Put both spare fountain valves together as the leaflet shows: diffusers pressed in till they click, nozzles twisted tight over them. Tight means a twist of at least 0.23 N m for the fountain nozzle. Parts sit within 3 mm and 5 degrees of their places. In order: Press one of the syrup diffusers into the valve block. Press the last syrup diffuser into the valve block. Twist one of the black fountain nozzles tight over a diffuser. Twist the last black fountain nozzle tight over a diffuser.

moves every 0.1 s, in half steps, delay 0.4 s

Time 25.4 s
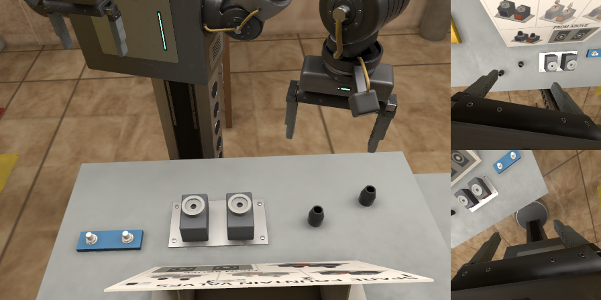C547 R434597403500600500404500528110e376517436 L537603344500600500404500527110e556530405

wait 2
L504500502
L511500505499498502500
L520500508498494504500
L528502511498492506500
L535504515496492505500e531508526
L541506517496492505500e535510532
L542508519497490507500e540516534
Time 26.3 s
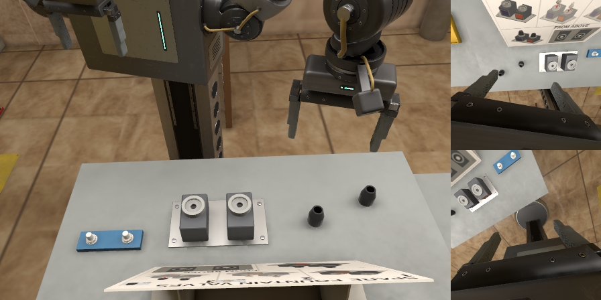C547 R434597403500600500404500528110e376517436 L539603344499600499404499526110e557530405

L545514523498488510500e547524537
L548520526497488512500e552530541
L546528530496488514500e556536543
L542536530498490516500e558544543
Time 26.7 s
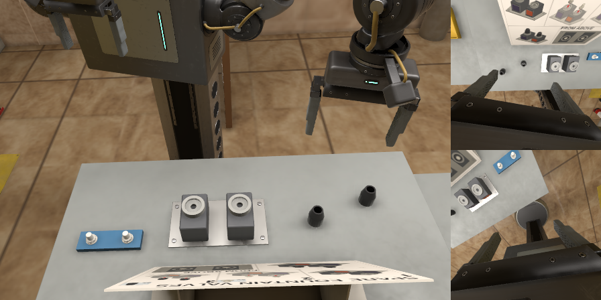C547 R434597403500600500404500528110e376517436 L546604347495600497402496520110e564532411

L537544531498490516500e559552542
L528550531499490519500e558562537
L518558529500492522500e557570535
L505566524500496522500
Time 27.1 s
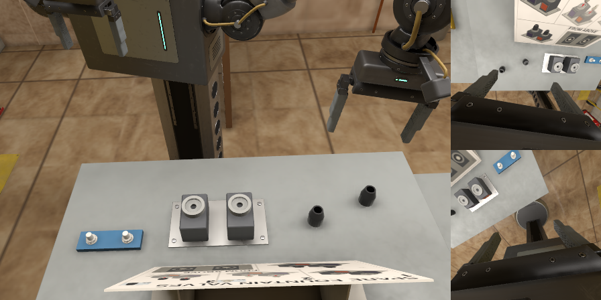C547 R434597403500600500404500528110e376517436 L556609353486599494402487512110e575538419

L492568520500498522500
L474572515501502524500
L459572511501506524500e538594498
L443570507501510524500e530596486
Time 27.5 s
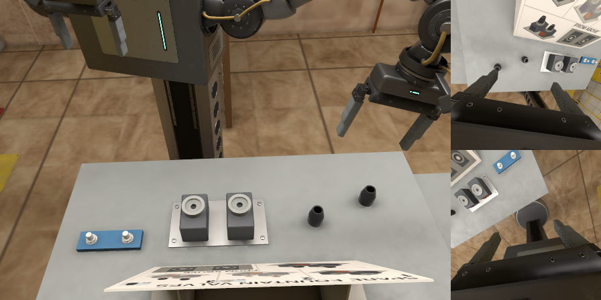C547 R434597403500600500404500528110e376517436 L561621359472595491404472506110e587551428

L426566502501514524500e521598474
L415558497500518522500e512594462
L400552495500522522500e502588449
L392540494499524519500e493580439
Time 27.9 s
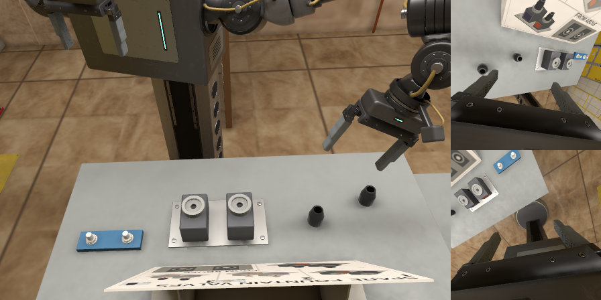C547 R434597403500600500404500528110e376517436 L555636362455589492411456508110e597570430

L385532496498526514500
L383522499497528512500
Re501500498 L389512506497528507500e469540424
L394506510498528504500e465520418
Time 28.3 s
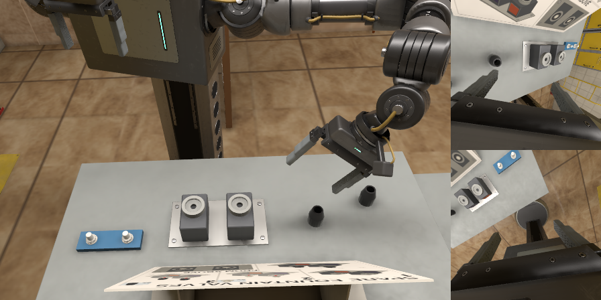C547 R435597403500600500404500528110e376517436 L536648361441580500421442520110e600590422

L398500512498528499500e455506414
L405498515498528495500e449498414
L420494516495526491500e450484423
Re499502502 L432492517495526487500e446468428
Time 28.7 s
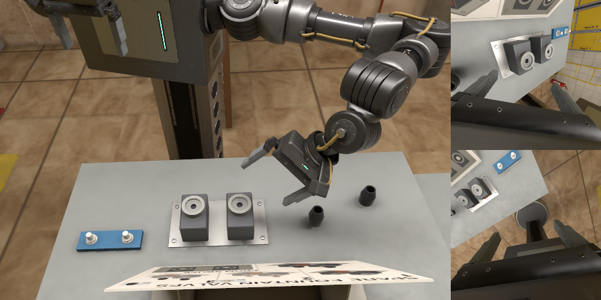C547 R434597403500600500404500528110e376517436 L513652361436576510431437536110e595603407

L446490516494524484500e443458435
L454488516490522483500e443448444
L466488514489520480500e446440452
L476490510488518478500e444438457
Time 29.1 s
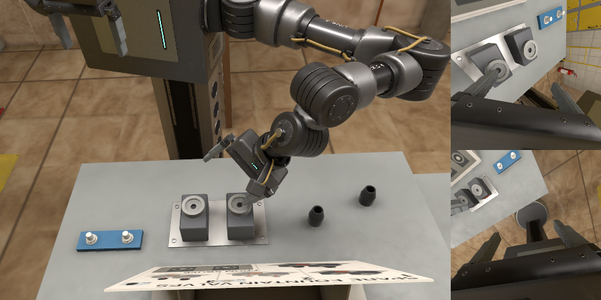C547 R434597403500600500404500528110e376517436 L494652365443579521437441551110e584603389

L484490506486516477500e447434465
L494490504486512477500e452432476
L502488501486510477500e457430484
L507486499485510479500e458432491
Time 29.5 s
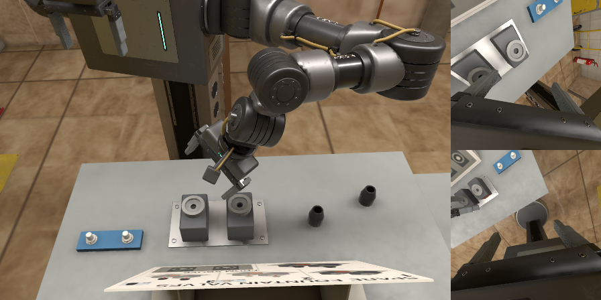C547 R434597403500600500404500528110e376517436 L485650368458588523439454564110e573592377

L510486496485508479500e460434497
L514486493487506479500e463438500
L515486491488502482500e468444504
L516486492487502484500e471448507
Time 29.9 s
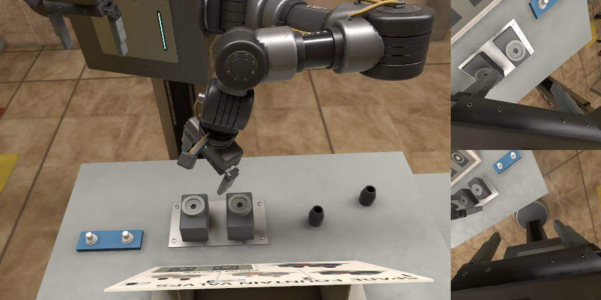C547 R434597403500600500404500528110e376517436 L484648368476596517438472574110e562578371

L516486494489502485500e473454508
L515488495490502487500e479464509
L513490495493500491500e484472508
L509492495494500493500e489478506
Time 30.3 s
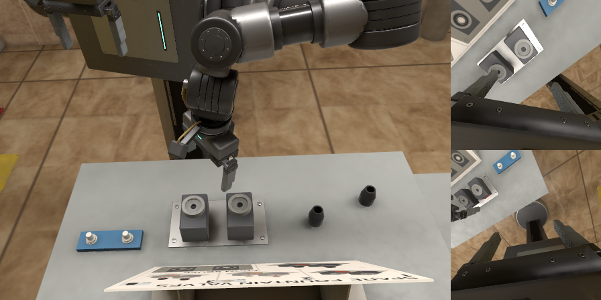C547 R434597403500600500404500528110e376517436 L487645367490599508438488578110e555565371

L506494496496500494500
hold
hold
R482500508 L478508495500500500460
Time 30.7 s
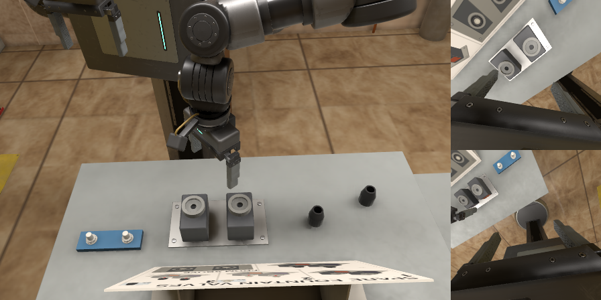C547 R434597403500600500404500528110e376517436 L490642365498600501438498579110e550557373

R463500517 L455518488500500500460
R439500527 L430526482500500500460
R422500532 L413532479500500500460
R416500536 L403536477500500500460e403512462
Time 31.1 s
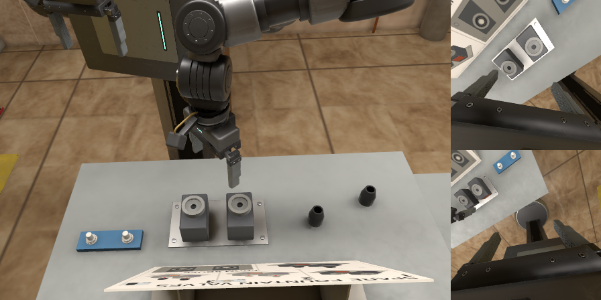C547 R434597403500600500404500528110e376517436 L490642365500600500438500579110e549555373

R423498535 L406538476500500500464e401516468
R438498530 L407538474e402522470
R454500522 L407538474e402526475
R476500512 L407538474e404528482
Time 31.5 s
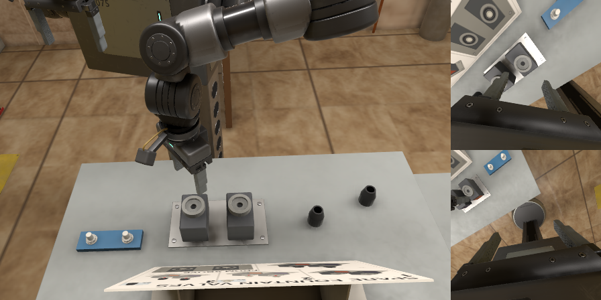C547 R421597409500600500404500528110e364517440 L475648361500600500438500579070e535557366

R492500503 L407538474e406532487
L407538474e405534493
L404536475e405532500
L406536476
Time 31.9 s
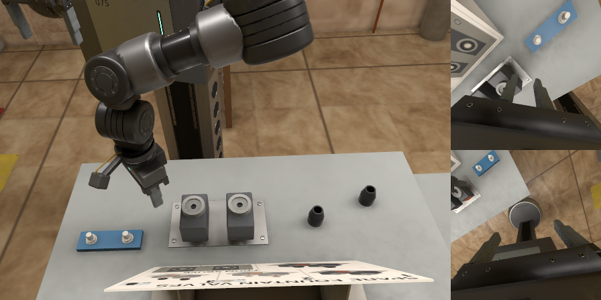C547 R409597414500600500404500528110e351518447 L455656356501600501438500579034e514561360

L409534475
L424530479
L445522486
L472512490
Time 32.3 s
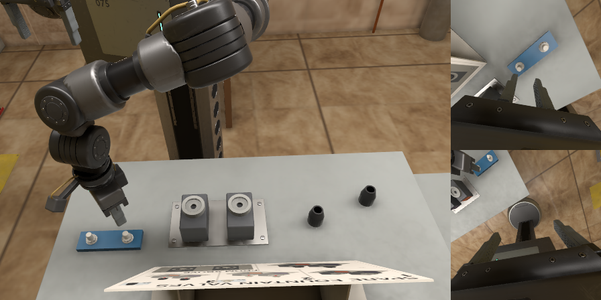C547 R409597414500600500404500528110e350518448 L435664350501600501438500579034e493568358

L491504496
hold
hold
hold
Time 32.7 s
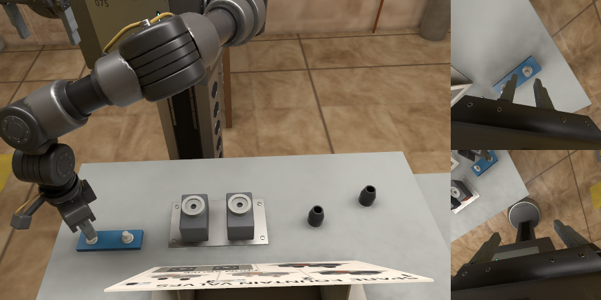C547 R408597414500600500404500528110e350518448 L421670347501600501438500579034e477575360

L500516500
L500532500500500500491
R500500500 L500538500
L498534499
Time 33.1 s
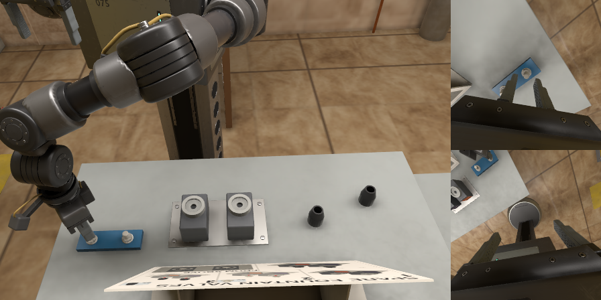C547 R409597414500600500404500528110e350518448 L420670346500600500438500579034e475576360

L499520502
L499506502
hold
L500500500499500502475
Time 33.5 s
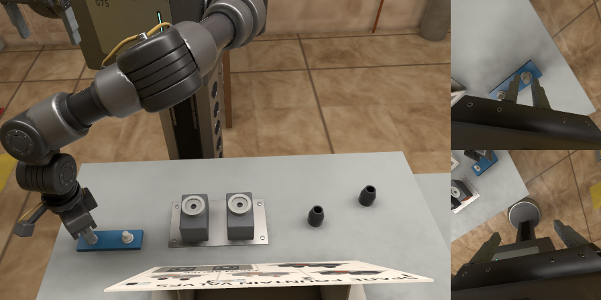C547 R408597414500600500404500528110e350518448 L420676346500600500438500579025e475580360

hold
L500500500500500500500
hold
hold
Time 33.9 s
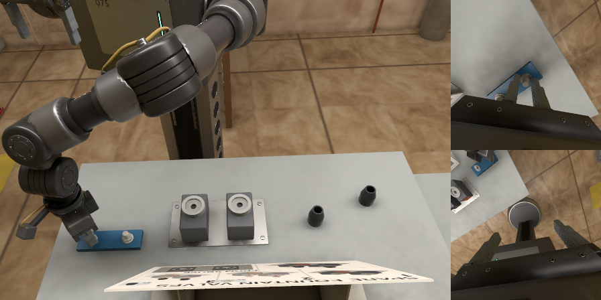C547 R408597414500600500404500528110e350518448 L420678346500600500438500579025e474582359

hold
L506482500e506480502
L514464502
L543452507
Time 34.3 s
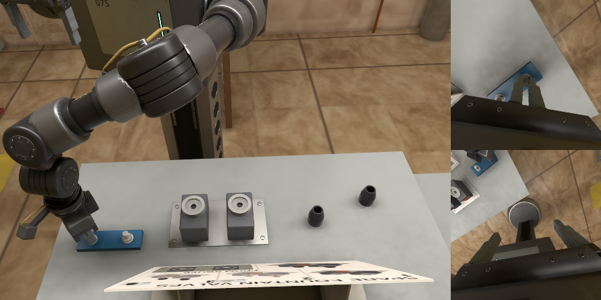C547 R408597414500600500404500528110e350518448 L420678346500600500438500579012e474582359

L572454515
L591458516
L596464518e594462493
L599468517e594464498
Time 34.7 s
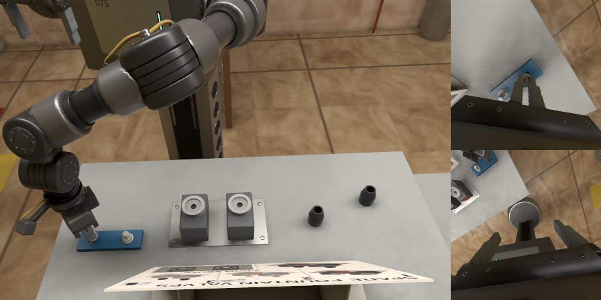C547 R408597414500600500404500528110e350518447 L422673347500600500438500579012e476578359

L598470519e594470502
L598470519
L600472520
L601476518
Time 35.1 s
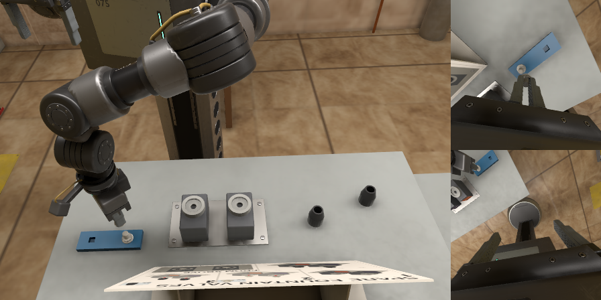C547 R409597414500600500404500528110e350518448 L441665350499600499438500579012e494570357

L599482517
L580488516e576490521
L560494512e556492517
L532498507
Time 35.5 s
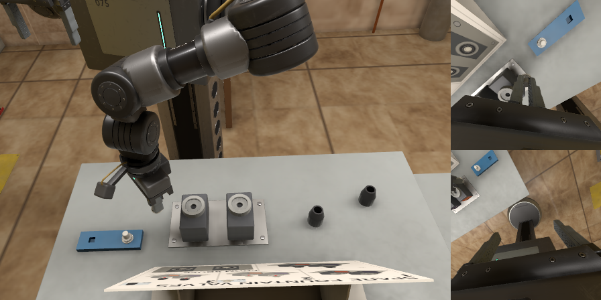C547 R408597414500600500404500528110e350518448 L462659354499600500438500579012e515564358

L512500503
hold
hold
hold
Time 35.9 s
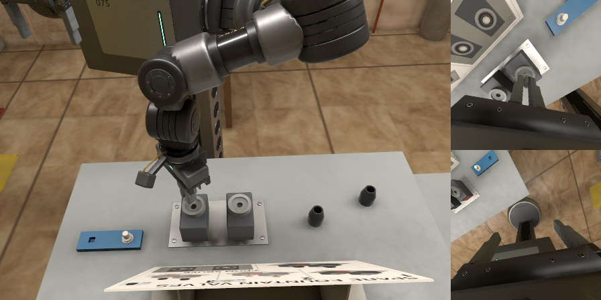C547 R409597414500600500404500528110e350518448 L477656357500600500438500579012e532563362

L499510502
L497522501
L497528501
L497526501
L500524500
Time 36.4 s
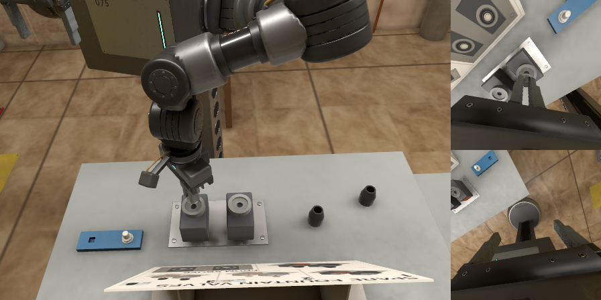C547 R408597414500600500404500528110e350518447 L478657357500600500438500579012e534563363

L500524500
L500522500
L500524500
hold
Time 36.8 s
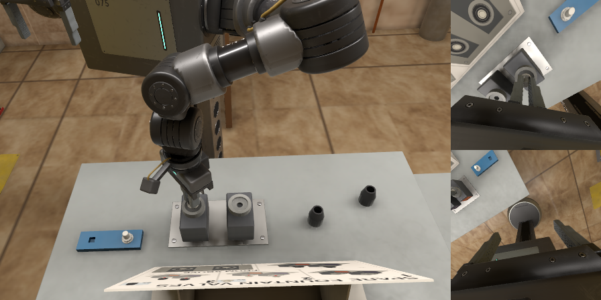C547 R408597414500600500404500528110e350518447 L477662357500600500438500579012e532566361

R500502494500500500500 L500520500
L500508500
L500494500
L500490500
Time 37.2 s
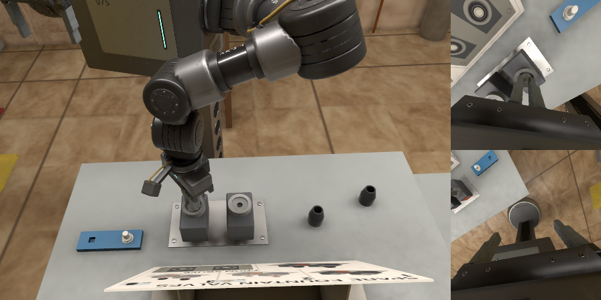C547 R408597415500600500404500528110e350518447 L477664357500600499438501579012e532568360

R499498502
hold
hold
hold
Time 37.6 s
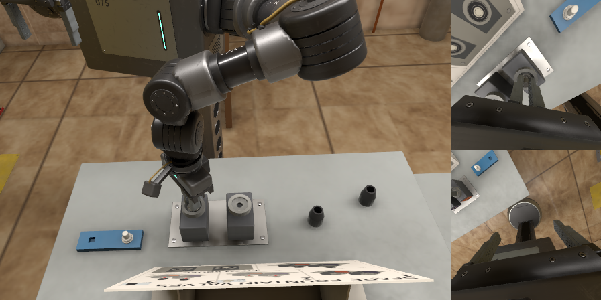C547 R408597414500600500404500528110e350518447 L477664357500600500438500579012e532568360

L500490500500500500513
hold
hold
hold
hold
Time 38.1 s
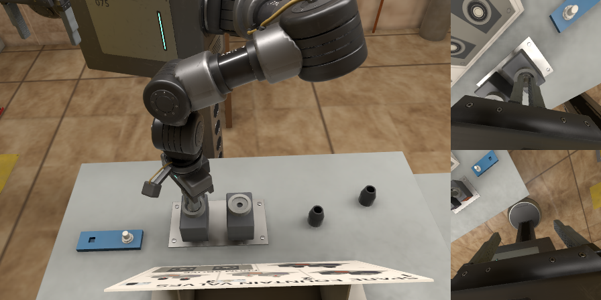C547 R408597414500600500404500528110e350518448 L477664357500600500438500579012e533568360

hold
L492482499500500500509
L478466495e482472508
L447464487e452470502
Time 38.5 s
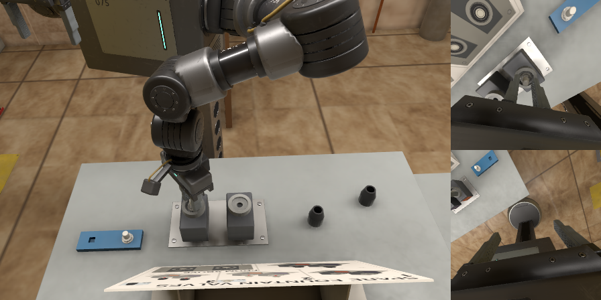C547 R408597415500600500404500528110e350518447 L477662357500600500438500579025e533567360

L418478479e419482492
L401504472
L402532470
L406550472
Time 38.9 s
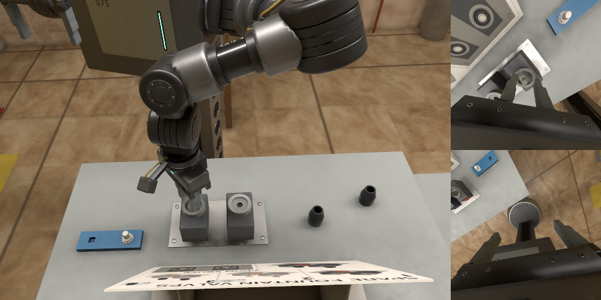C547 R409597414500600500404500528110e350518447 L475659357499600500438500579034e531564361

L415556476
L430552482
L447542487
L471522492
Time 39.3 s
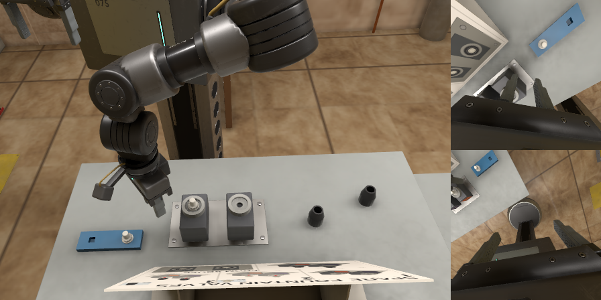C547 R408597414500600500404500528110e350518448 L456659351500600500438500579034e512565358

L491508496
hold
hold
hold
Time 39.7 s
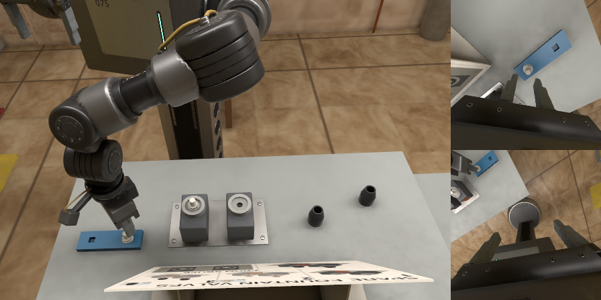C547 R408597414500600500404500528110e350518448 L441670347500600501438500579034e496573356

L500516500e494504500
L500532500500500500491
L500536500
L502532501
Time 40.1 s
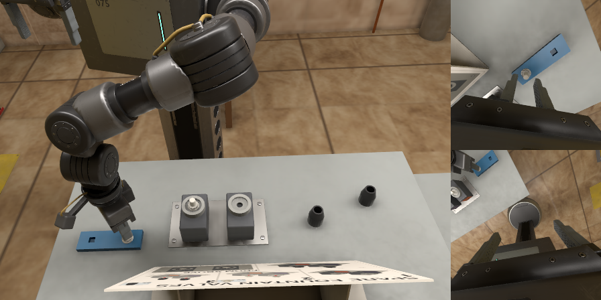C547 R409597414500600500404500528110e350518448 L440671347500600500438500579034e495574356

L502518501
hold
hold
L499500502500500500475
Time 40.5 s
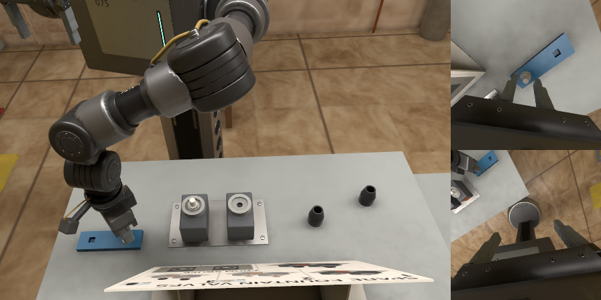C547 R408597414500600500404500528110e350518448 L440676347500600500438500579032e494577355

L500500500
hold
hold
hold
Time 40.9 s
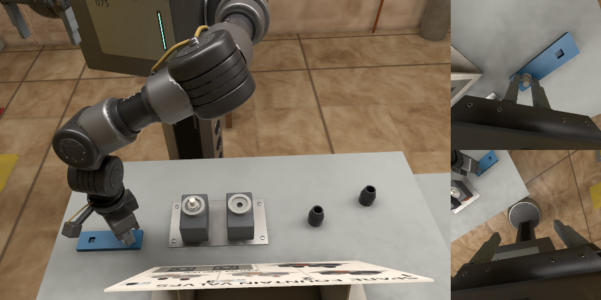C547 R408597414500600500404500528110e350518448 L440678347500600500438500579025e494579355

hold
L504480500
L516458498
L546442493
L576440488
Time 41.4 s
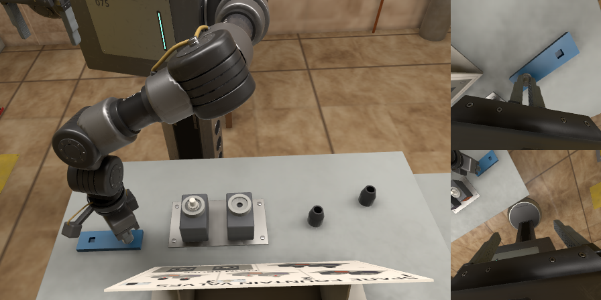C547 R408597414500600500404500528110e350518448 L440678347500600500438500579012e494579355

L598444489e592454512
L605452492e599458517
L608462501e602468521
L609470515
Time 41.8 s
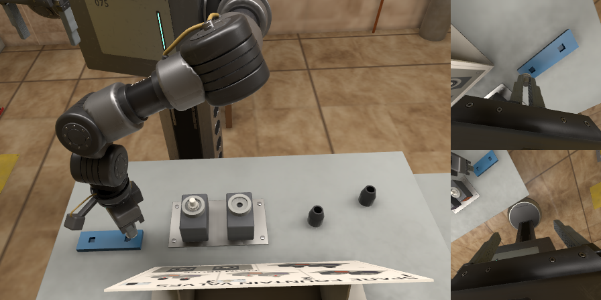C547 R408597414500600500404500528110e350518448 L446669346500600500438500579012e499574355

L610478526
L609486534
L607492540
L602496542e596500544
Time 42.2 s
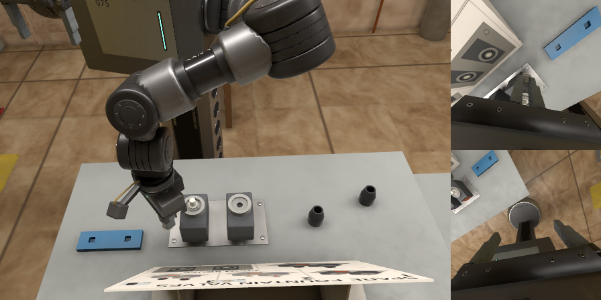C547 R408597414500600500404500528110e350518448 L469660345499600500438500579012e521565359

L583498539
L563498531
L534500516
L511500505
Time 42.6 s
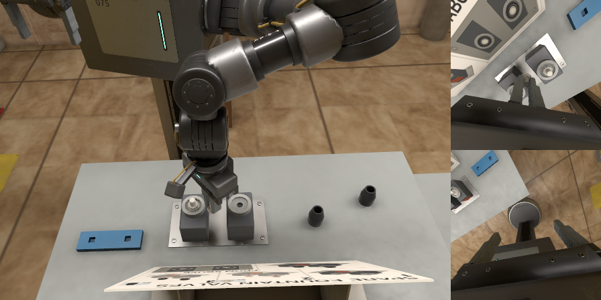C547 R409597414500600500404500528110e350518447 L492657353499600500438500579012e544564366

L500500500
hold
hold
L499510502
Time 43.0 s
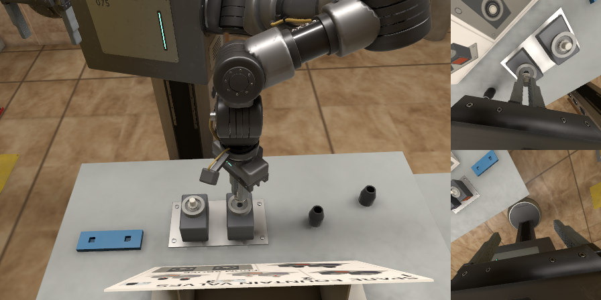C547 R409597415500600500404500528110e350518448 L503657358499600500438500579012e558565373

L497520501
L497526501
L498526499
L500524500
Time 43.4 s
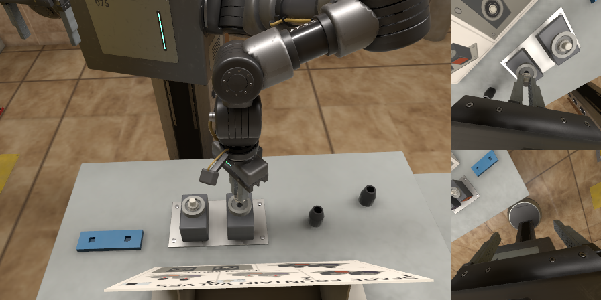C547 R408597414500600500404500528110e350518448 L503657358500600500438500579012e558565373

L502524501
L500524500
L500524500
hold
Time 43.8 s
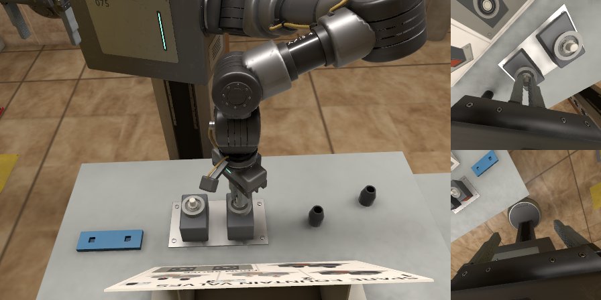C547 R408597414500600500404500528110e350518448 L502662358500600500438500579012e557568371

L500520500
L500508500
L500494500
L500490500
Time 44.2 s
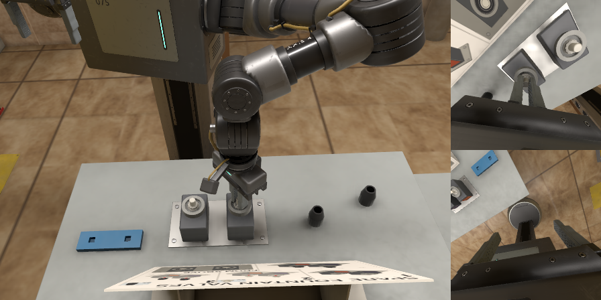C547 R408597415500600500404500528110e350518447 L502664358500600499438501578012e557570370

hold
hold
hold
hold
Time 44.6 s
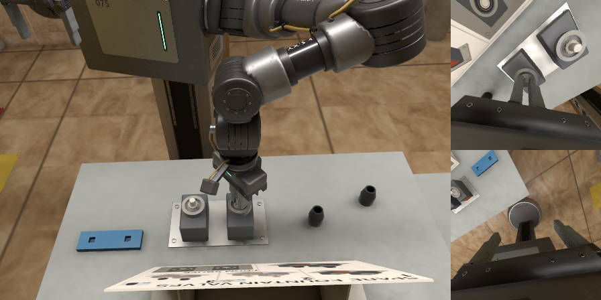C547 R408597414500600500404500528110e350518448 L502664358500600500438500579012e557570370

L500490500500500500513
hold
hold
hold
L500494500
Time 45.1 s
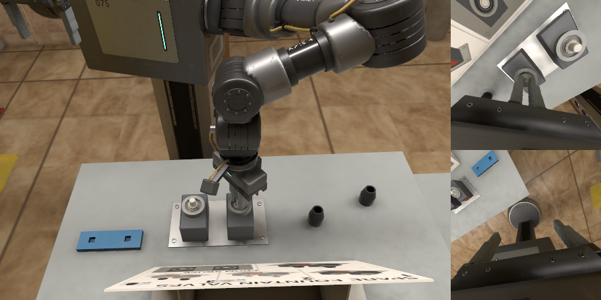C547 R408597414500600500404500528110e350518448 L502664358500600500438499579012e557570370

L500480500e497480507
L500468500
L499464502
L499472502
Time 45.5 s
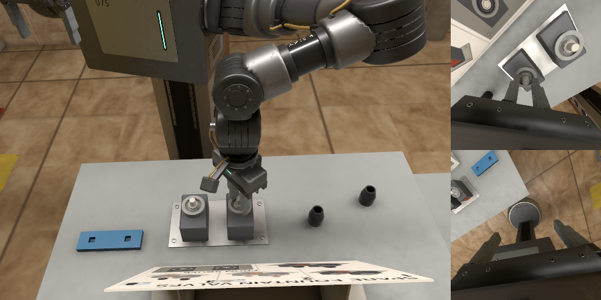C547 R408597415500600500404500528110e350518448 L503662358500600500438500578025e557569371

hold
L500498500
hold
hold
